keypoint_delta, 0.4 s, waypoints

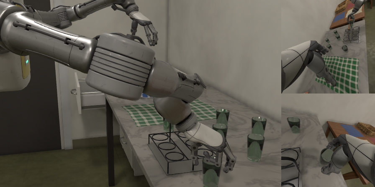R 207 442 832, 10 97 23, 92 0 -40, 72, tips 11 7 133, 25 96 136, 7 95 135, -11 43 71. L 3 155 1492, 0 100 0, -82 0 58, 104, tips 9 10 133, 25 -112 135, 6 -113 135, -11 -113 131. Base. Camera 1319, 0 26 96, 100 0 0

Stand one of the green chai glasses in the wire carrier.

R501501499508499497488500506t501507501i500493500m500493500r500500500 L499500500501500500502499500m500500500 B500499500
